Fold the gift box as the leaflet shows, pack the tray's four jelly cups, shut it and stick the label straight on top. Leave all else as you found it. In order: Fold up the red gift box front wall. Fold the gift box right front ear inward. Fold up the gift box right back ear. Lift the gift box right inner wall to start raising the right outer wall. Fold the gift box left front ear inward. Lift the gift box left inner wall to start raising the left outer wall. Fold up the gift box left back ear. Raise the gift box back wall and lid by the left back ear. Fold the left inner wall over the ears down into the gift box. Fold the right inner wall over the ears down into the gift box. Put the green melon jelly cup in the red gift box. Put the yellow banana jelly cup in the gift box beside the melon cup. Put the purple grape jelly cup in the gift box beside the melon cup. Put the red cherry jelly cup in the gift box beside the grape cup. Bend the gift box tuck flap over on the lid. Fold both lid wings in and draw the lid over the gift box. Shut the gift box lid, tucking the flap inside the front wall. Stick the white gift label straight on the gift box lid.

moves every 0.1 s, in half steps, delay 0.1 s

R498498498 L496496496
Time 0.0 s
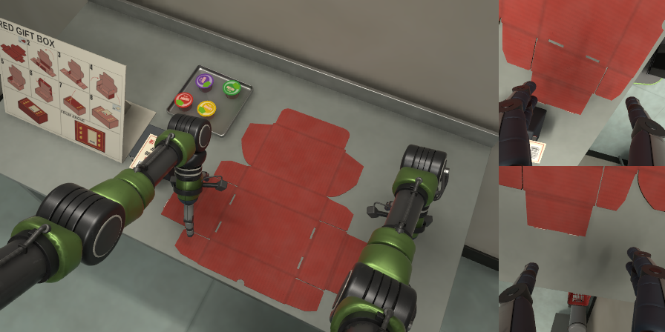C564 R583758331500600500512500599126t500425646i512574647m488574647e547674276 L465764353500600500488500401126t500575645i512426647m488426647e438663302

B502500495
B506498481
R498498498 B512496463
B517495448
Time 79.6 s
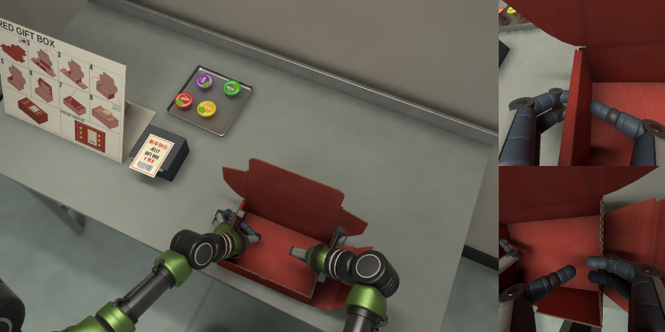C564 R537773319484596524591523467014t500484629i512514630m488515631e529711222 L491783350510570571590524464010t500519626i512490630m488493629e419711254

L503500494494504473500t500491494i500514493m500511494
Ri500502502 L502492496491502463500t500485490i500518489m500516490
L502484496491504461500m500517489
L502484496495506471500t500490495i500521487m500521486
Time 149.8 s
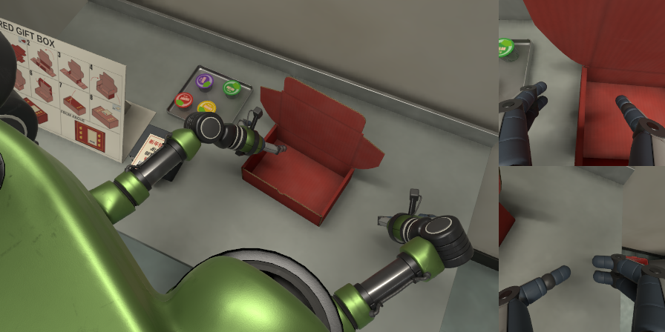C564 R595758341534582546594471481028t500477629i512522630m488522630e520710265 L507766402535578552583500444114t500565647i512434648m488435648e415711320

Li500496499m500495499
hold
L496494502t500496500i500504500m500505500
L479472514500500502500t500488500i500512500m500512500
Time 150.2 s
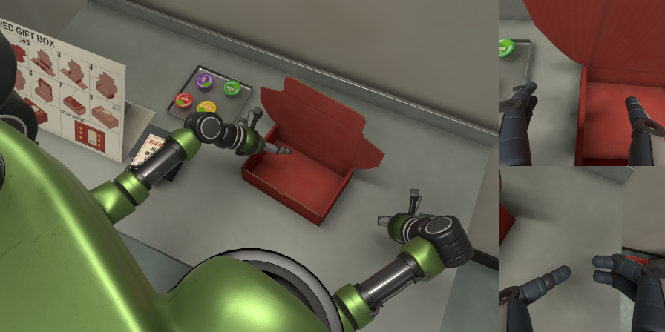C564 R595758341534582546594471481028t500477629i512522630m488522630e520710265 L507766402535578552583500444126t500575645i512426647m488426646e415711320

L455452530498500504500t500488500m500512500
L431450548495496506500t500489499i500510499m500511499
L416464565493490507500t500489500i500510500m500511500
L412480581487480509500t500489500i500511500m500512500
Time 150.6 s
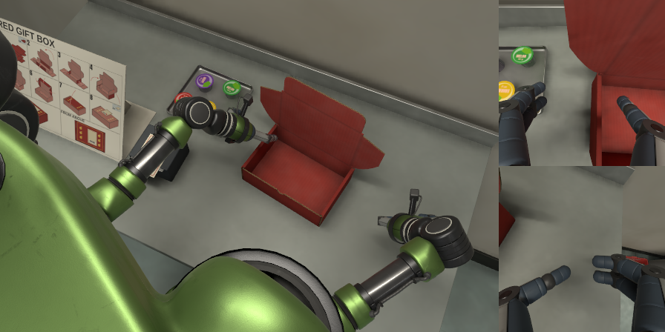C564 R595758341534582546594471481028t500477629i512522630m488522630e520710265 L498759409533580551584501445102t500560646i512441647m488442647e415711320

L420490591483470509500t500488500i500512500m500512500
L435502601479462508500t500489500i500511500m500512500
L452512608477458508500t500490500i500511500m500505500
L472518614477458508500t500495500i500505500m500505500
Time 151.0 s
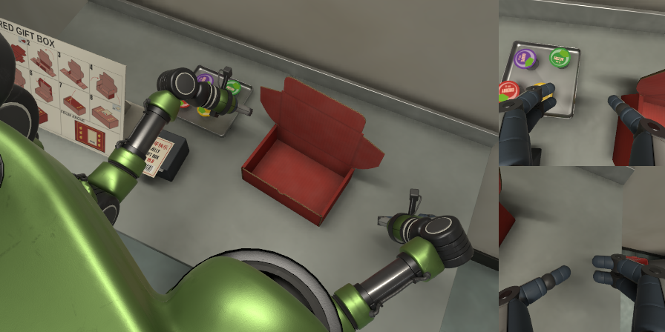C564 R595758341534582546594471481028t500477629i512522630m488522630e520710265 L485759425520586547592500461074t500546646i512454647m488456647e419711327

L485522619477462506500t500500499i500500499m500501500
L495526620480468504500t500491499i500507500m500509500
L502528613484476505500t500498500i500502500m500502500
L503518575490486503500t500489499i500509499m500509499
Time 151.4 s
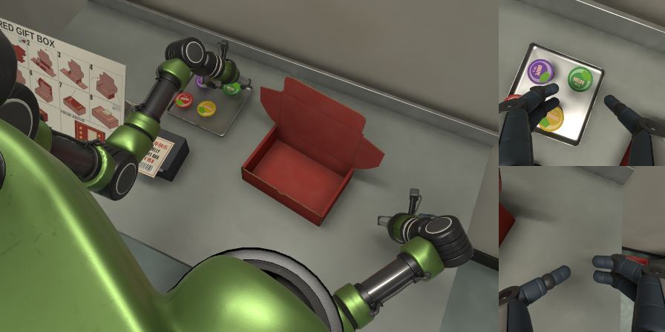C564 R595758341534582546594471481028t500477629i512522630m488522630e520710265 L482764447507593537599499483062t500540645i512460647m488461647e426707347

L501506534t500502500i500499500m500498500
hold
hold
hold
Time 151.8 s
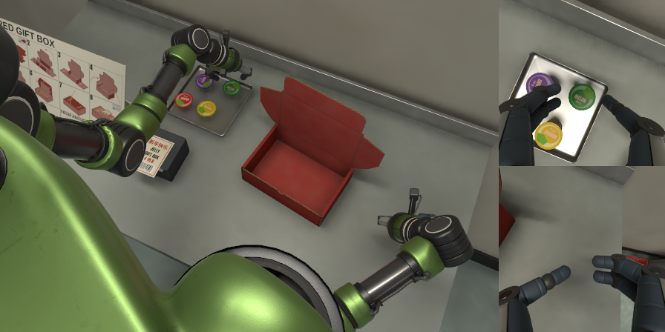C564 R595758341534582546594471481028t500477629i512522630m488522630e519710265 L482765454504594534599500488061t500539645i512461647m488461647e430703358

L501522494500488500500
L503548492500480500500
L503566490502478500500
L501566492502484500500
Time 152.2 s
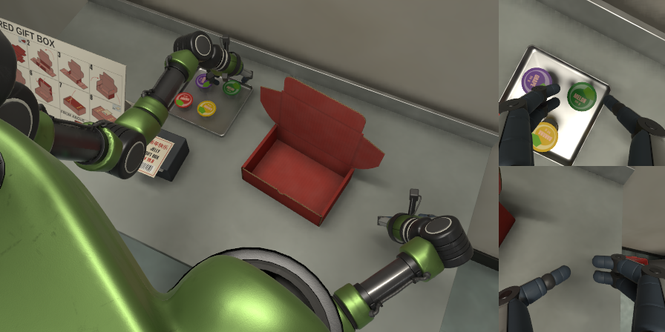C564 R595758341534582546594471481028t500477629i512522630m488522630e519710265 L482771454502594534600500495063t500540645i512460647m488460647e430703357

L499554494502490500500
L496538496
L498520498
L498508498
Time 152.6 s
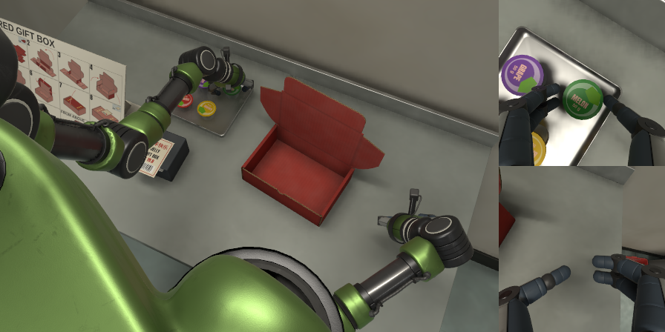C564 R595758341534582546594471481028t500477629i512522630m488522630e519710265 L482780453499594535600500501063t500540645i512460647m488460647e431703357

hold
hold
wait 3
Lt500495500i500505500m500505500
hold
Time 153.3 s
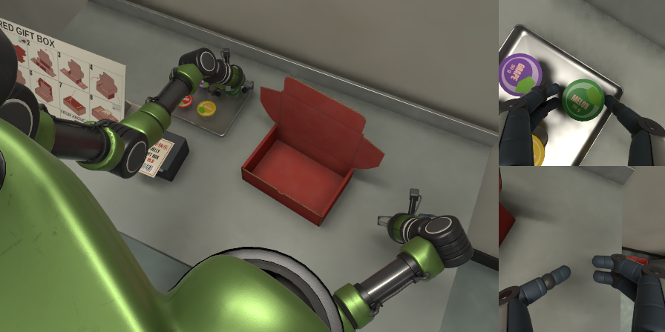C564 R595758341534582546594471481028t500477629i512522630m488522630e519710265 L482781453499594535600500501063t500540645i512460647m488460647e431703357

Lt500495500i500505500m500505500
Lt500495500i500505500m500505500
Lt500495500i500505500m500505500
Lt500495500i500505500m500505500
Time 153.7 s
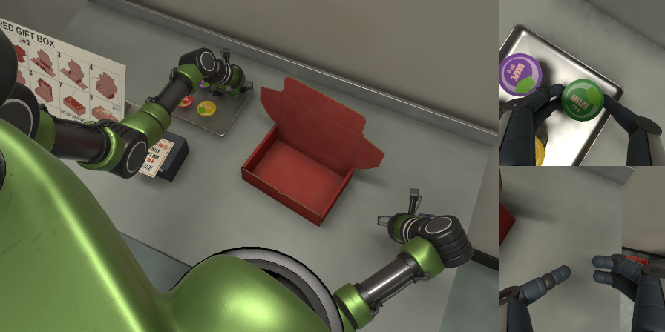C564 R595758341534582546594471481028t500477629i512522630m488522630e519710265 L482781453499594535600500501050t500534645i512466647m488466647e431703357

Lt500495500i500505500m500505500
Lt500501500i500501500m500505500
Lt500501500m500505500
Lt500497499i500503499m500501499
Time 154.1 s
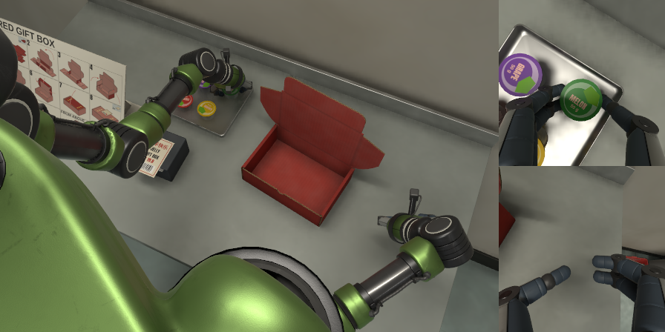C564 R595758341534582546594471481028t500477629i512522630m488522630e519710265 L482781453499594535600500501045t500532645i512469647m488471647e431703357

Lt500492499i500505499m500502499
Lt500489498i500507499m500504499
Lm500506499
Li500508498
Lm500507498
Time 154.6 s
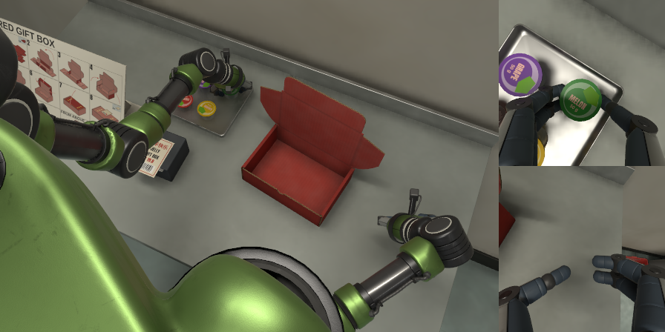C564 R595758341534582546594471481028t500477629i512522630m488522630e519710265 L482781453499594535600500501042t500529645i512469647m488471646e431703357

hold
hold
hold
hold
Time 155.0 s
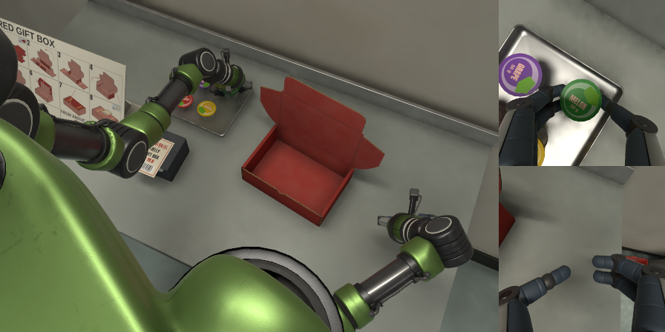C564 R595758341534582546594471481028t500477629i512522630m488522630e519710265 L482781453499594535600500501041t500529645i512470646m488472646e431703357

hold
L500474500
L500432500498500498500
L504406480498504498500
L507406448496510498500
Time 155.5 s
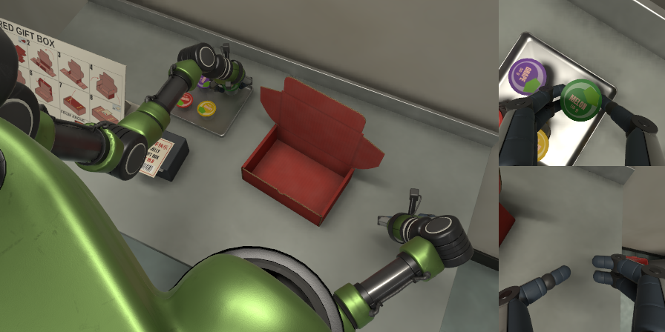C564 R595758341534582546594471481028t500477629i512522630m488522630e519710265 L483774453500594534600499501041t500529645i512470646m488472646e431703356

L507420416496516498500
L505432398496518496500
L506444388499516494500
L510452384501514494500
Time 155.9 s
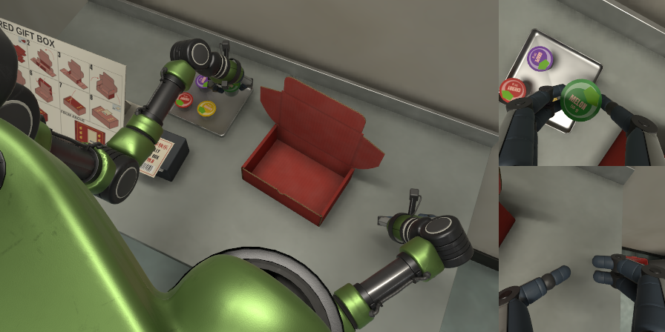C564 R595758341534582546594471481028t500477629i512522630m488522630e519710265 L484760438505594533600497492041t500529645i512470646m488472646e427708345

L524462386501510494500
L540470389502508496500
L557480397
L571488402502504498500
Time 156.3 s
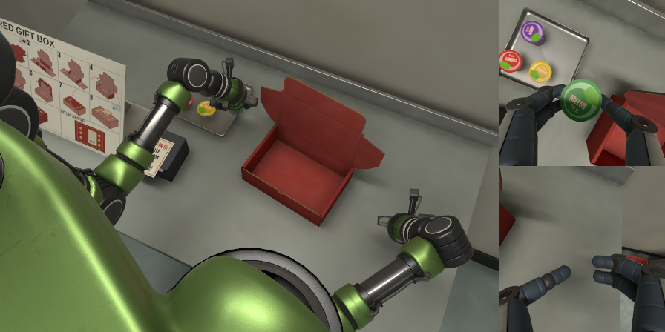C564 R595758341534582546594471481028t500477629i512522630m488522630e520710265 L489753418510594533599494486041t500529645i512470646m488472646e421711330

L584494411
L592500418500500500500
L597502424500498502500
L601506431
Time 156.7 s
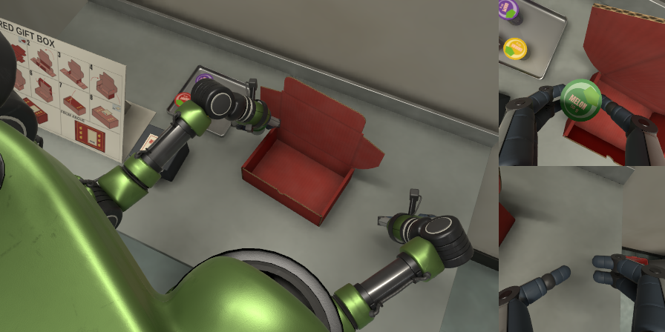C564 R595758341534582546594471481028t500477629i512522630m488522630e520710265 L505752402510594534599495485041t500529645i512470646m488472646e420711326

L604508435500498502500
L606508439500498504500
L608512441500498504500
L607514443500498504500
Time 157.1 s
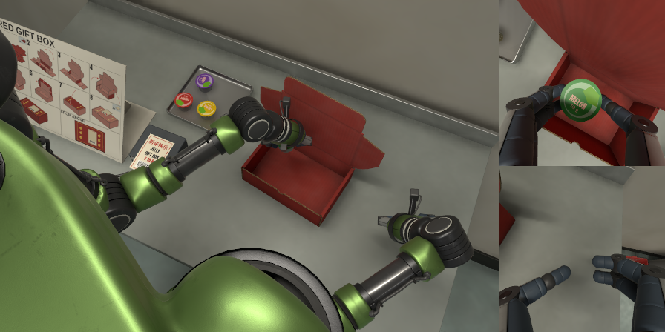C564 R595758341534582546594471481028t500477629i512522630m488522630e520710265 L524754391507594534599498486041t500529645i512470646m488472646e427710329

L595534452
L569564464498498502500
L540594479
L515612491
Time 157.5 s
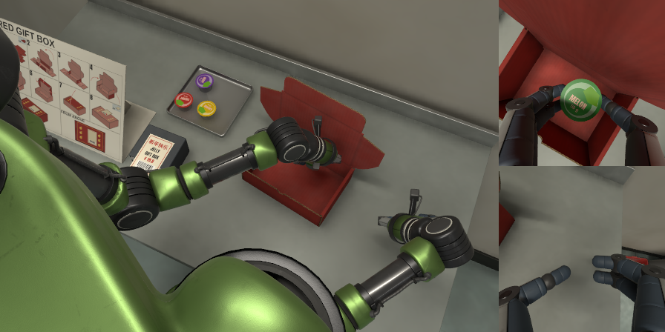C564 R595758341534582546594472481028t500477629i512522630m488522630e520710265 L541762383504594534599500488041t500529645i512470646m488472646e440708332

L500604498
L494578499
L494544499
L496518500
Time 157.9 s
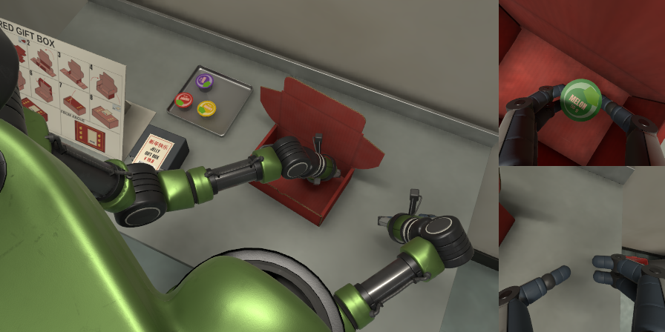C564 R595758341534582546594471481028t500477629i512522630m488522630e520710265 L542780382504594533599500488041t500529645i512470646m488472646e444706333

L498504500
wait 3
Li500507499m500505499
hold
L496498502
hold
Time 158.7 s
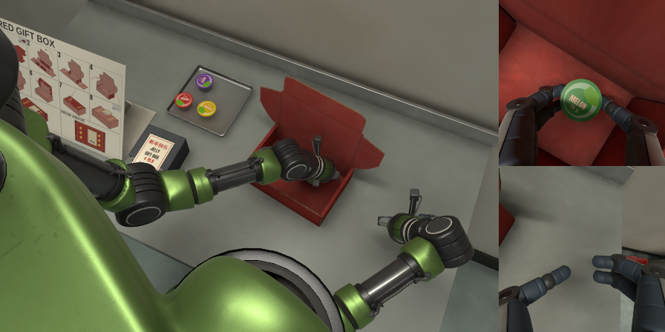C564 R595758341534582546594472481028t500477629i512522630m488522630e520710265 L542781382505594533599499488041t500529645i512470646m488472646e444706333

hold
hold
Lt500494499i500506499m500504500
Lt500498500i500502500m500501500
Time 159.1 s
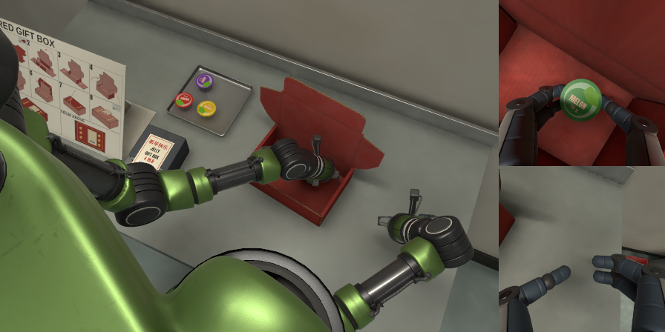C564 R595758341534582546594472481028t500477629i512522630m488522630e520710265 L541781382505594533599499488041t500529645i512470646m488472646e444706333

Lt500501500i500499500m500499500
Lt500502500i500498500m500498500
Lt500503500i500497500m500497500
Lt500504500i500496500m500496500
Lt500507500i500494500m500493500
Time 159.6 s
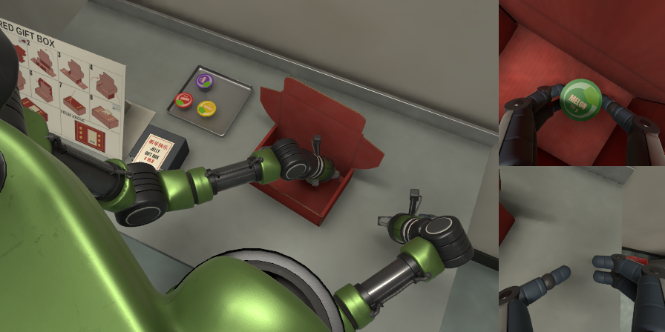C564 R595758341534582546594472481028t500477629i512522630m488522630e520710265 L541781382505594533599500488047t500533645i512467647m488469646e444706333

hold
Lm500495500
Lt500502500
hold
hold
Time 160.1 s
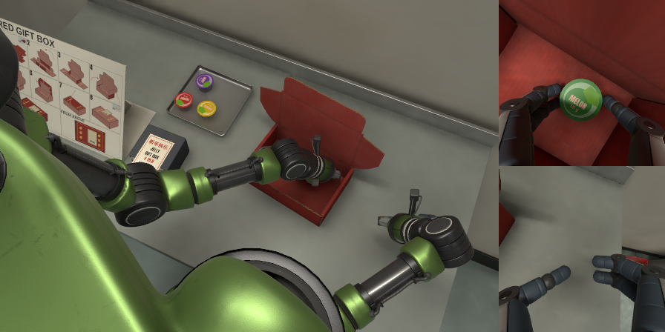C564 R595758341534582546594472481028t500477629i512522630m488522630e520710265 L541781382505594533599499488060t500539645i512462647m488462646e444706333

L498492498
L498454498
L496414500
L485390507
L469394515500498500500
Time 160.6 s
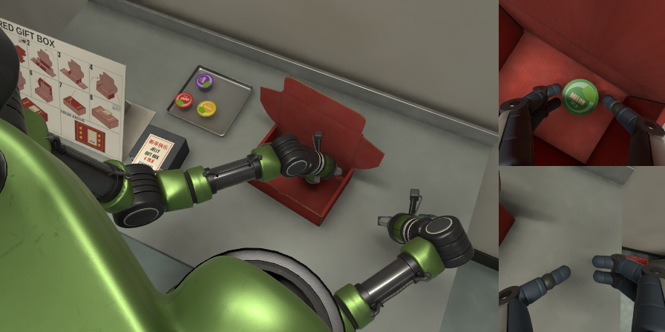C564 R595758341534582546594472481028t500477629i512522630m488522630e520710265 L542774382505594533599499488060t500539645i512462647m488462646e443707332

L439420529496494498500
L412452544494490497500
L393472553494488497500
L389480554496486500500
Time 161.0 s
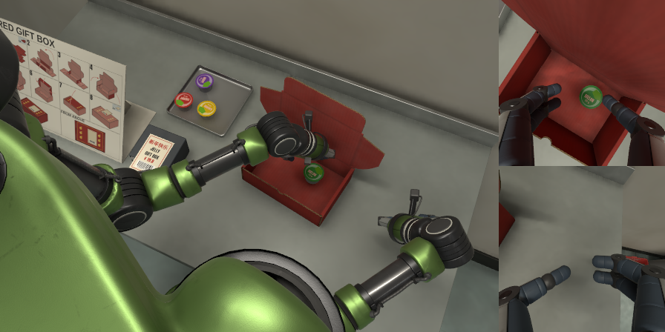C564 R595758341534582546594472481028t500477629i512522630m488522630e520710265 L532759387505595532600498491060t500539645i512462647m488462646e435709331

L389484554496484502500
L391488556496482502500
L392496561496482502500
L394504565494482501500
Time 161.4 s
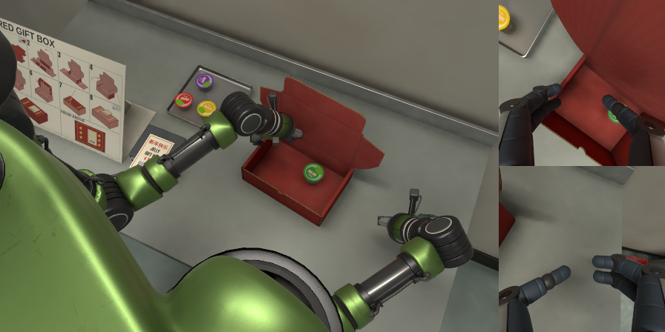C564 R595758341534582546594472481028t500477629i512522630m488522630e520710265 L512756397502596529600497500060t500539645i512462647m488462646e425711328

L397512571490482501500
L401516575486482501500
L403520578484482501500
L404520580482484498500
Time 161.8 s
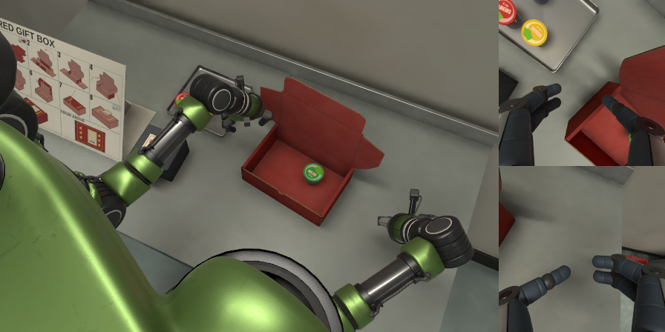C564 R595758341534582546594472481028t500477629i512522630m488522630e520710265 L494758410499597523599498512060t500539645i512462647m488462646e422711328

L404522580480486498500
L406522580478486496500
L406522580478488496500
L411520576478488496500
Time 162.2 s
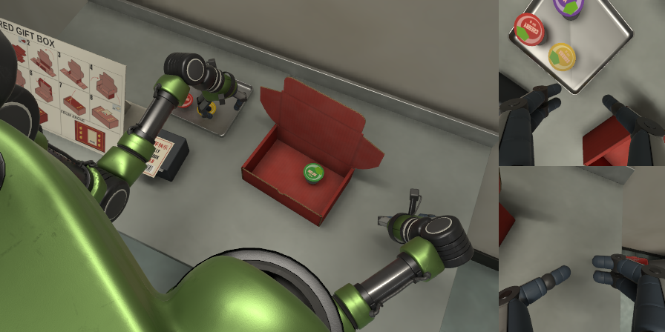C564 R595758341534582546594471481028t500477629i512522630m488522630e520710265 L477762424499599510598498521060t500539645i512462647m488462646e423710336

L437512553486492499500
hold
hold
hold
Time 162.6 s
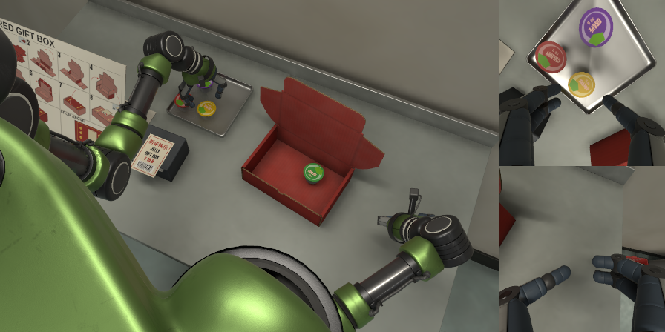C564 R594758342534582546594471481028t500477629i512522630m488522630e520710265 L465765434501600500596499527060t500539645i512462647m488462646e423708346

L500498496500500500500
hold
hold
hold
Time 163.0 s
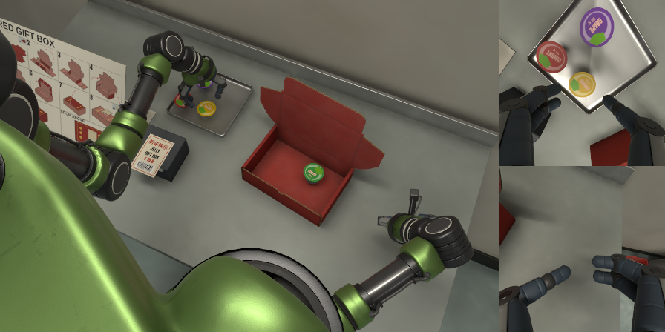C564 R595758341534582546594471481028t500477629i512522630m488522630e519710265 L465765434501600500596499527060t500539645i512462647m488462646e423708346

hold
hold
L500498498
hold
L500500498
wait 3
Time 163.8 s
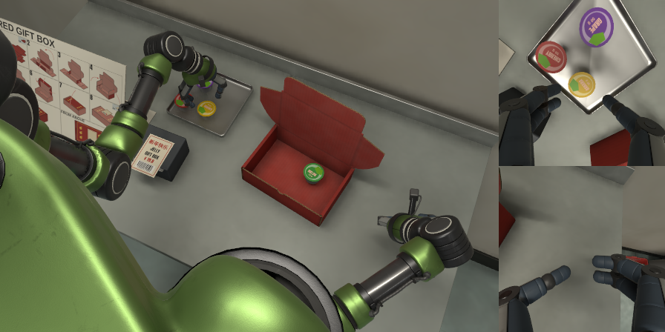C564 R595758341534582546594471481028t500477629i512522630m488522630e520710265 L465765434501600500596499527060t500539645i512462647m488462646e423708346

L498522498500490500500
L498546498500480502500
L498564498500478502500
L498564498500484500500
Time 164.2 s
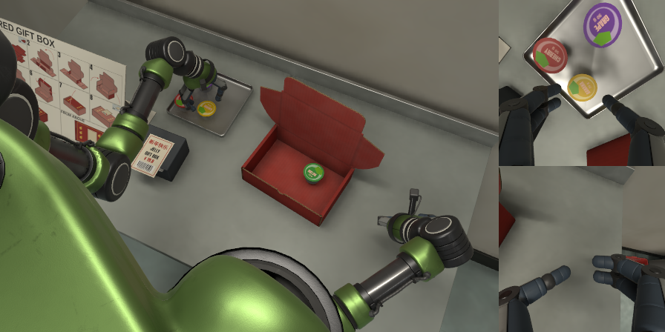C564 R595758341534582546594471481028t500477629i512522630m488522630e520710265 L465770434500600500594500534060t500539645i512462647m488462646e423708346

L498554498502490500500
L498540498
L498522498
hold
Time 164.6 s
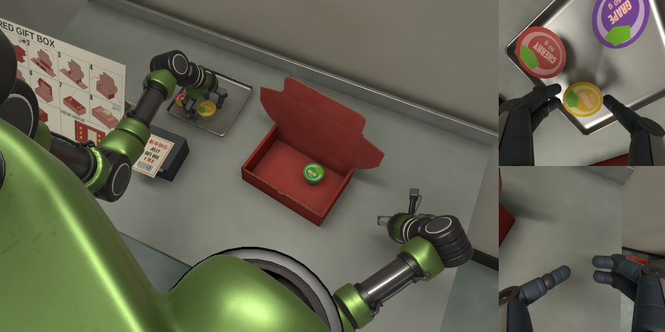C564 R595758341534582546594471481028t500477629i512522630m488522630e520710265 L465780434500600500592500539060t500539645i512462647m488462646e423708346

L500502500
hold
hold
Lt500496500i500504500m500504500
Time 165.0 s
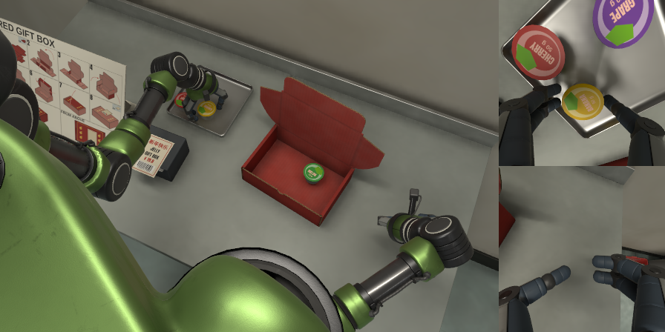C564 R595758341534582546594471481028t500477629i512522630m488522630e520710265 L465781434500600500592500539060t500539645i512462647m488462646e423708346

L498498498t500495500i500505500m500505500
Lt500495500i500505500m500505500
Lt500495500i500505500m500505500
Lt500495500i500505500m500505500
Lt500495500i500505500m500505500
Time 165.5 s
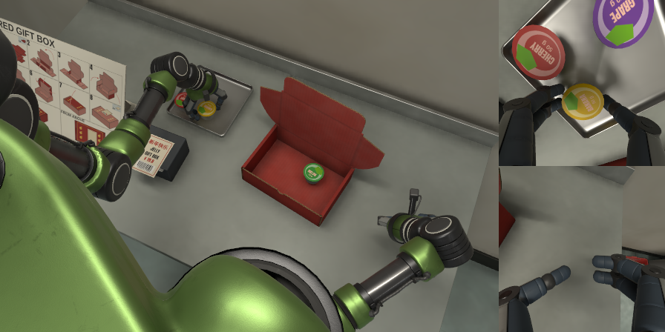C564 R595758341534582546594471481028t500477629i512522630m488522630e520710265 L465781434500600500592500539050t500534645i512467647m488467647e423708346

Lt500495500i500505500m500505500
Lt500501500i500500499m500505500
Lt500497499i500502499m500502499
Lt500493498i500505499m500503499
Lt500489498i500507499m500505499
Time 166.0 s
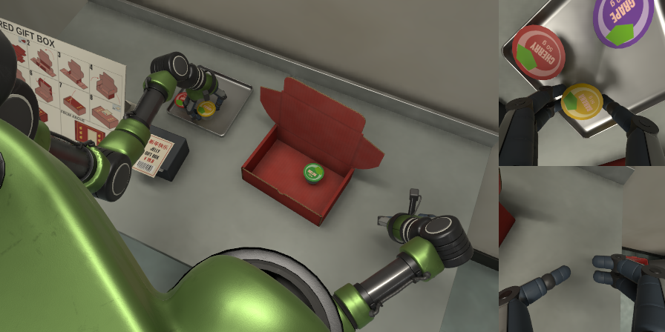C564 R595758341534582546594471481028t500477629i512522630m488522630e520710265 L465781434500600500592500539044t500532646i512470646m488471647e423708346

Lt500491498m500506499
Li500508499m500507499
hold
hold
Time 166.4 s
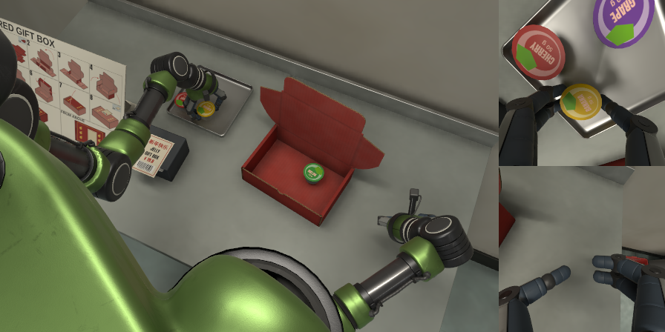C564 R595758341534582546594471481028t500477629i512522630m488522630e520710265 L465781434500600500592500539041t500529645i512470646m488471646e423708346

hold
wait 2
L500490498
L502452496
L509412491498504500500
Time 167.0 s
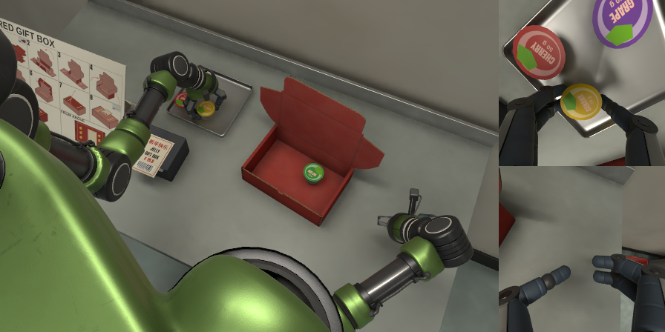C564 R595758341534582546594471481028t500477629i512522630m488522630e520710265 L465780434500600500592500539041t500529645i512471647m488471647e423708346

L531398471498512500500
L553410447498520500500
L573428428500524500500
L581440421500526500500
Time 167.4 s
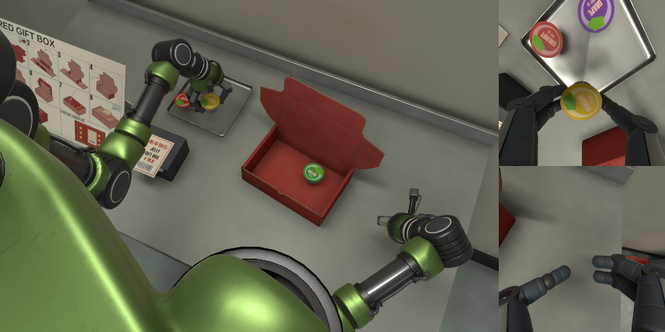C564 R594758341534582546594471481028t500477629i512522630m488522630e520710265 L471763428500600500595500532041t500529645i512471647m488471647e423709342

L586452417500528500500
L590460416498530498500
L590468414498532498500
L590476412498532500500
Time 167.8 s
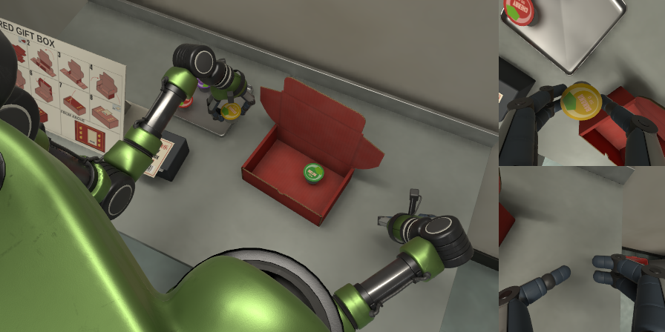C564 R595758341534582546594471481028t500477629i512522630m488522630e520710265 L487755413500600500599500514041t500529645i512471647m488471647e425710338

L592484410500530500500
L592490410500530500500
L592496410498530498500
L592500412498532498500
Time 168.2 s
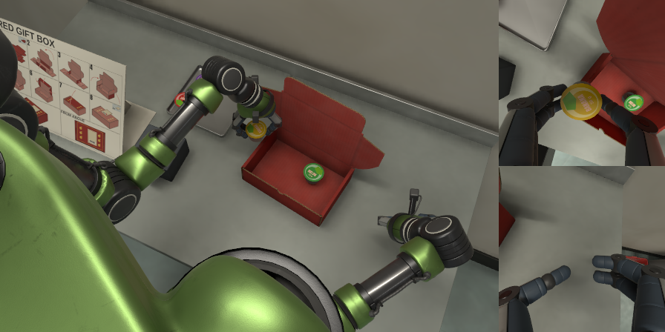C564 R595758341534582546594471481028t500477629i512522630m488522630e520710265 L504752397499600501600501495041t500529645i512471647m488471647e428710335

L592506412498532498500
L592510412500532498500
L590514410500530498500
L588520416500528498500
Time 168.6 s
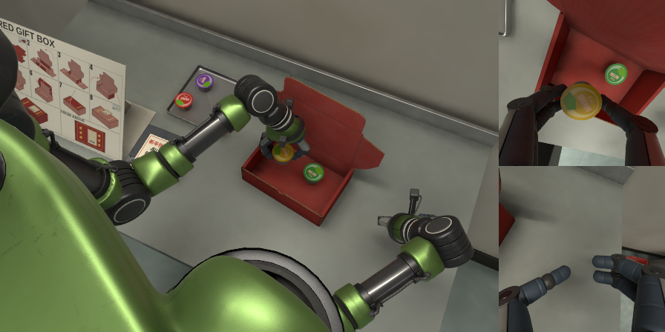C564 R595758341534582546594471481028t500477629i512522630m488522630e520710265 L522754381500600500597500475041t500529645i512471647m488471647e434709335

L566548434498522500500
L542582458498514500500
L518610480
L505616494
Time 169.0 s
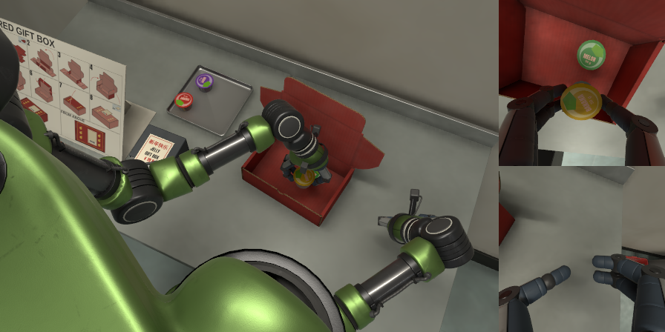C564 R595758341534582546594472481028t500477629i512522630m488522630e520710265 L533764370499600500593501463041t500529645i512471647m488471647e441707335

L496594500500502498500
L494562499
L496530500
hold
